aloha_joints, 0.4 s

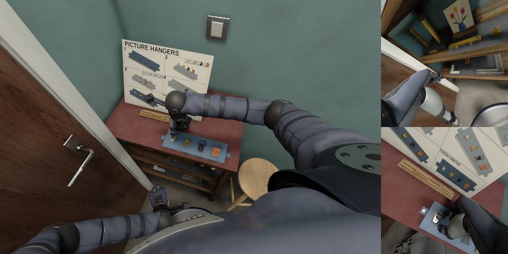R joints 47 31 -69 100 43 -91 104, 474 -92 924, -29 34 -89, 69 -57 -44, 5, tips 15 32 125, 16 61 125, 6 44 75, -10 40 65, -22 39 59. L joints 27 14 -114 72 -16 -64 121, 291 45 641, 0 0 -100, -100 0 0, 96, tips 15 12 123, 21 -106 124, 4 -106 125, -13 -107 122, -28 -104 102. Torso joints 837. Base. Head -21 57. Camera 116 -25 1535, 50 -20 -84, -37 -93 0
[0.476, 0.246, -1.991, 1.260, -0.283, -1.120, 2.119, 1.00, 0.015, 0.012, 0.123, 0.021, -0.106, 0.124, 0.004, -0.106, 0.125, -0.013, -0.107, 0.122, -0.028, -0.104, 0.102, 0.819, 0.534, -1.207, 1.752, 0.744, -1.590, 1.807, 0.06, 0.015, 0.032, 0.125, 0.016, 0.061, 0.125, 0.006, 0.044, 0.075, -0.010, 0.040, 0.065, -0.022, 0.039, 0.059, 0.837, 0.000, 0.000, 0.000, -0.375, 1.003]

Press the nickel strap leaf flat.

[0.476, 0.246, -1.991, 1.258, -0.283, -1.118, 2.120, 1.00, 0.015, 0.012, 0.123, 0.021, -0.106, 0.124, 0.004, -0.106, 0.125, -0.013, -0.107, 0.122, -0.028, -0.104, 0.102, 0.813, 0.511, -1.214, 1.710, 0.727, -1.567, 1.799, 0.06, 0.015, 0.032, 0.125, 0.016, 0.061, 0.125, 0.006, 0.044, 0.075, -0.010, 0.040, 0.065, -0.021, 0.039, 0.059, 0.838, 0.000, 0.000, 0.000, -0.374, 1.001]
